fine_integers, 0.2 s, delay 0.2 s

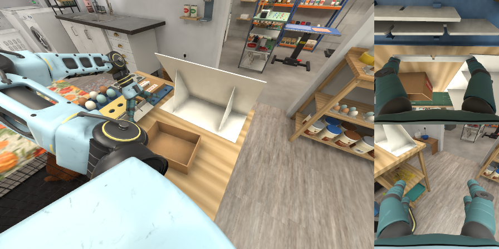R 475 -286 138, 47 73 -49, 84 -54 -2, 112, tips 19 -66 131, 19 66 131, -19 66 131, -19 -66 131. L 220 532 50, 17 -39 -91, 92 39 0, 112, tips 18 63 132, 19 -74 127, -19 -95 113, -19 95 113. Base. Head 52 49. Camera 99 62 452, 41 52 -75, 78 -62 0
47547,-28555,13814,-20749,-11143,-12005,11170,1858,-6586,13115,1857,6572,13120,-1857,6572,13120,-1857,-6570,13121,21953,53170,5011,15286,22917,-3347,11170,1833,6308,13236,1857,-7429,12697,-1857,-9469,11279,-1857,9469,11279,0,0,0,8994,8515

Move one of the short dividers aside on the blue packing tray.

47577,-28547,13799,-20752,-11136,-12004,11170,1858,-6583,13116,1857,6568,13122,-1857,6568,13122,-1857,-6567,13122,21891,53028,4398,15277,22823,-3524,10623,1845,5618,13449,1857,-6475,13095,-1857,-9443,11203,-1857,9443,11203,0,3,2,8989,8516
